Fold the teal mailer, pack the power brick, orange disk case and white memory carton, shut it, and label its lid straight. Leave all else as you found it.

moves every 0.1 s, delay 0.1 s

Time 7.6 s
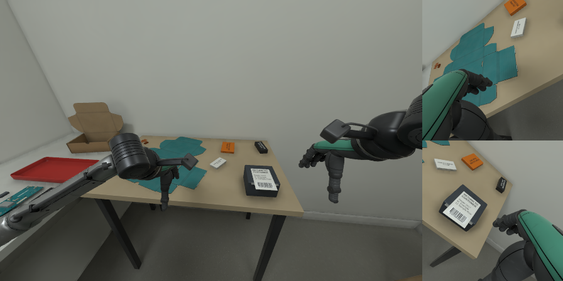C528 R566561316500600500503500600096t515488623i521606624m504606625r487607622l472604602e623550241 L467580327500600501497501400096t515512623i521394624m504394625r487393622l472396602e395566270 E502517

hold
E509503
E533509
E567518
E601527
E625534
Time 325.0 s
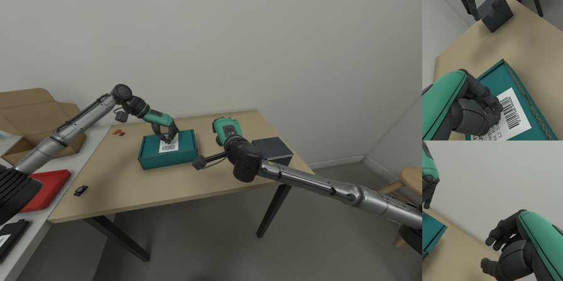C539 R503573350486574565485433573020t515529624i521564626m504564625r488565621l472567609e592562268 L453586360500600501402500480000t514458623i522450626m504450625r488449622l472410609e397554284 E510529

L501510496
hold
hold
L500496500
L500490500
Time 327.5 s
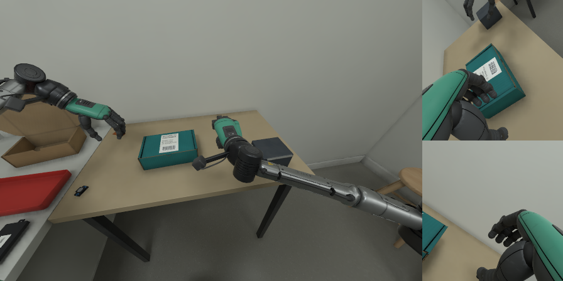C539 R503574350486574565485433573049t515514624i521579626m504579625r487580621l472582610e593563268 L407568347500600501402500480050t514486624i521421625m504421625r487420621l473418609e380543266 E510529

R501500500
L500499500
hold
L502500501t501497500i500503500m500503500r500503500l500503500
L510503507t501494500i500505500m500505500r500505500l500506500
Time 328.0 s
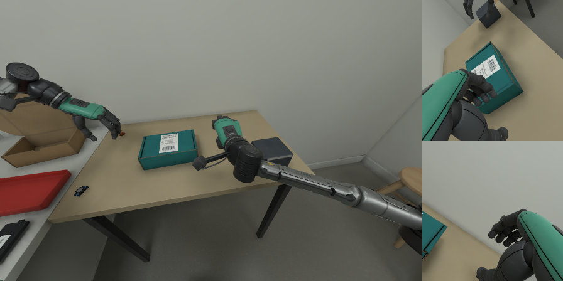C539 R503574350486574565485433573049t515514624i521579626m504579625r487580621l472582609e593563267 L405568347500600501402500480050t514486624i521421625m504421625r487420621l473418609e380542266 E510529

L521507514i500505500
L532510522i500504500m500504500r500504500l500504500
L538511527t500499500i500501500m500501500e519508527
L541512529t500493499i500504499m500502499
L541512529t500501500i500501500m501500500
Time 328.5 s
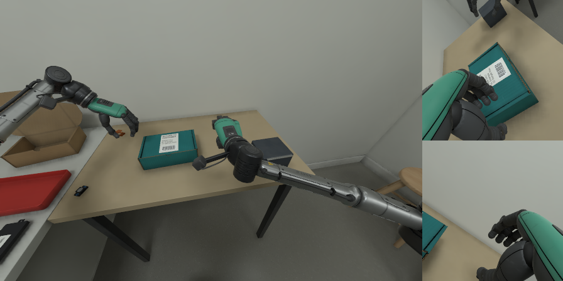C539 R503574350486574565485433573049t515514624i521579626m504579625r487580621l472582610e593563267 L419572357500600500402500480039t515480624i521427625m504427625r487426621l473425609e386546275 E510529

L542512529t500494500i500504500m500503500
L541513528t500501501i500499501m500500501
L540513527t500494500i500502500m500501500
L538514525t499502500i500498500m500499500
L532516518
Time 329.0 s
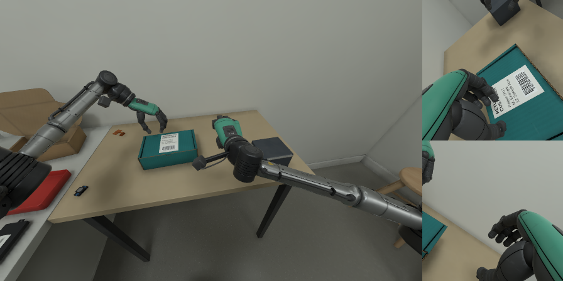C539 R503574350486574565485433573049t515514624i521579626m504579625r487580621l472582610e593563267 L441580372500600500402500480032t515475624i521430625m504428625r487427621l473425609e402549289 E510529

L524518511
L515517505
L507516501
L502512500
L500507500
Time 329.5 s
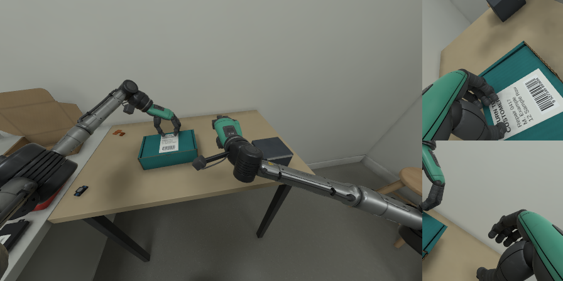C539 R503574350486574565485433573049t515514624i521579626m504579625r487580621l472582609e593563267 L450589376500600500402500480036t515478624i521428625m504428625r487427621l473425609e410552294 E510529

L500504500
hold
hold
Lt500500501m500499501
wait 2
Lm500498501
hold
Lt500502500i500498500m500496501r500498500l500498500
L499501500t501508500i500493500m500489501r500493500l500494500
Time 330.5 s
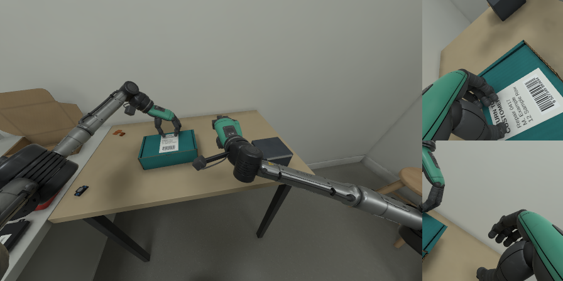C539 R503574350486574565485433573049t515514624i521579626m504579625r487580621l472582610e592563268 L450589376500600501402500480036t515479625i521428625m504429625r487427621l473425609e411552295 E510529

L499496500t501509500m500488501l500494500
L499488500t500508499m500488500l500495500
L498480498t500502500m500495500
L488473490m500502500
L476470481t500498500m500504500e475490487
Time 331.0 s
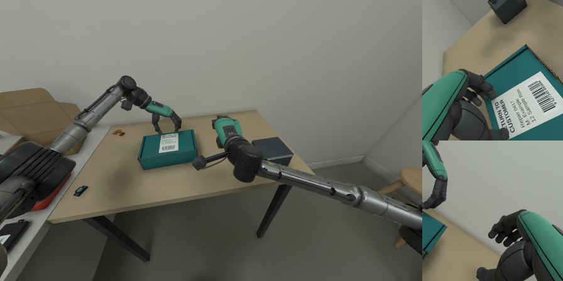C539 R503574350486574565485433573049t515514624i521579626m504579625r487580621l472582609e592563267 L449583375500600500402500480054t515487624i521421625m504416626r487420621l473418609e410551294 E510529

L466472476m500504500
L463478475
L461487474
L460492474
L459494473
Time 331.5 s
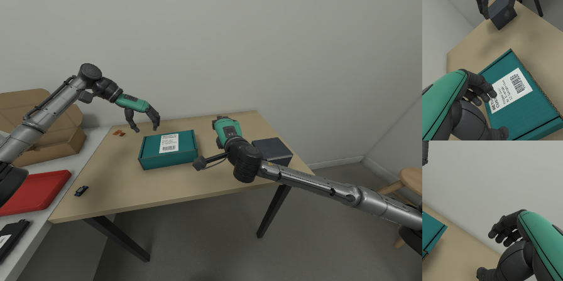C539 R503574350486574565485433573049t515514624i521579626m504579625r487580621l472582609e593563267 L431572363500600501402500480050t516485624i521421625m504420626r487420621l473418609e395548285 E510529

L458494473
L458494473
L460494475
L467495479
L477497485
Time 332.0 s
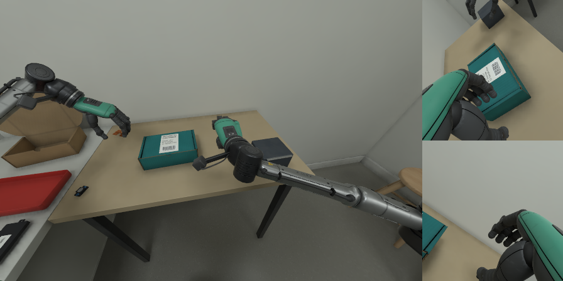C539 R503574350486574565485433573049t515514624i521579626m504579625r487580621l472582609e593563268 L409569349500600501402500480050t516485624i521421625m504420626r487420621l473418609e382544270 E510529

L488498492
hold
hold
hold
hold
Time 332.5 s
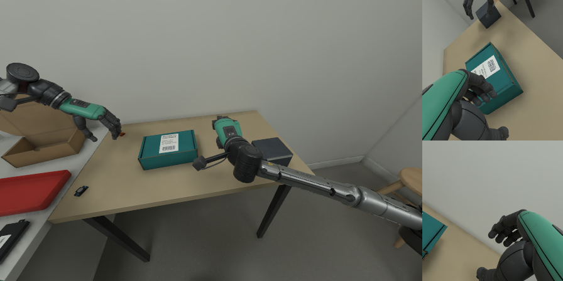C539 R503574350486574565485433573049t515514624i521579626m504579625r487580621l472582609e593563267 L405568346500600501402500480050t516485624i521421625m504420626r487420621l473418609e380542265 E510529

hold
hold
hold
hold
hold
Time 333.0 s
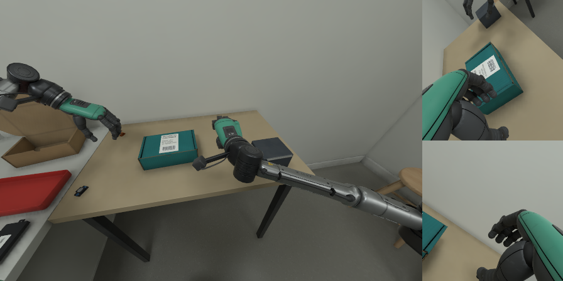C539 R503574350486574565485433573049t515514624i521579626m504579625r487580621l472582609e593563267 L405568346500600501402500480050t516485624i521421625m504420626r487420621l473418609e380542266 E510529

hold
hold
hold
hold
hold
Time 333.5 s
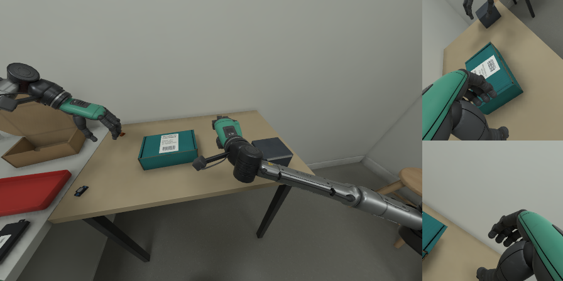C539 R503574350486574565485433573049t515514624i521579626m504579625r487580621l472582609e593563267 L405568346500600501402500480050t516485624i521421625m504420626r487420621l473418609e380542266 E510529

done
